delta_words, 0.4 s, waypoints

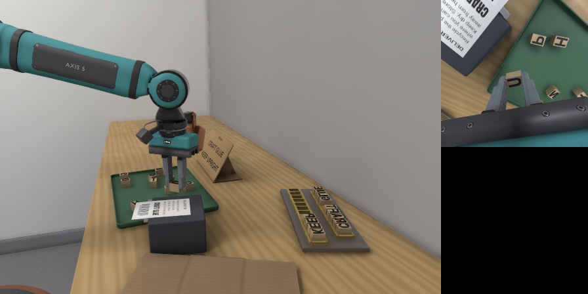R -114 286 717, 0 100 0, -92 0 40, 25. Base. Camera 1191, 0 27 96, 100 2 0

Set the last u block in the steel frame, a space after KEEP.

R right 148 up 3 near 21 ccw 10 close 25
